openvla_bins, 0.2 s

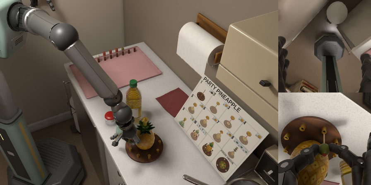R -43 225 1248, 9 60 79, -87 -34 35, 13, tips 0 -17 145, 23 84 143, 0 13 146, -23 79 145. L -637 -572 1799, -1 73 68, 93 25 -26, 126, tips 0 76 145, 23 -74 147, 0 -74 147, -23 -74 147. Base. Camera 1113, 0 -73 -68

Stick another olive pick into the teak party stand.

127 129 129 131 129 127 1 128 128 128 128 128 128 128 128 128 128 128 128 128 128 128 128 128 128 255 128 128 128 128 128 128 128 128 128 128 128 128 128 128 128
